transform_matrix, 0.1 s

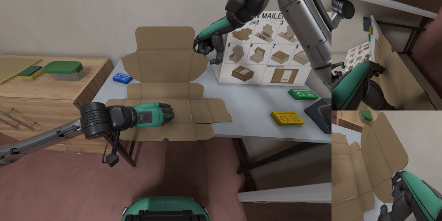R 597 -139 159, -3 -5 -100, 74 67 -6, 30, tips 16 16 107, 16 78 107, 6 44 74, -10 40 66, -22 39 60. L 459 39 10, 68 -3 -73, 2 100 -3, 96, tips 10 10 122, 15 -108 123, 3 -104 125, -12 -101 121, -28 -100 105. Base. Head 0 34. Camera 205 0 359, 63 0 -77, 0 -100 0
right matrix: -0.669 0.743 -0.033 0.597 0.743 0.667 -0.049 -0.139 -0.015 -0.057 -0.998 0.159; gripper: 0.030; thumb: 0.016 0.016 0.107; index: 0.016 0.078 0.107; middle: 0.006 0.044 0.074; ring: -0.010 0.040 0.066; little: -0.022 0.039 0.060
left matrix: -0.733 0.024 0.680 0.459 0.001 0.999 -0.035 0.039 -0.680 -0.025 -0.733 0.010; gripper: 0.096; thumb: 0.010 0.010 0.122; index: 0.015 -0.108 0.123; middle: 0.003 -0.104 0.125; ring: -0.012 -0.101 0.121; little: -0.028 -0.100 0.105
base: 0.000 0.000 0.000
head: -0.002 0.601

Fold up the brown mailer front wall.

right matrix: -0.782 0.622 -0.034 0.581 0.623 0.780 -0.054 -0.143 -0.007 -0.064 -0.998 0.155; gripper: 0.029; index: 0.016 0.076 0.107; middle: 0.006 0.044 0.075; ring: -0.010 0.040 0.067; little: -0.021 0.039 0.060
left matrix: -0.744 0.010 0.668 0.461 0.012 1.000 -0.002 0.041 -0.668 0.007 -0.745 -0.003; thumb: 0.015 0.009 0.123; index: 0.021 -0.105 0.125; middle: 0.004 -0.106 0.125; ring: -0.012 -0.107 0.122; little: -0.028 -0.104 0.102
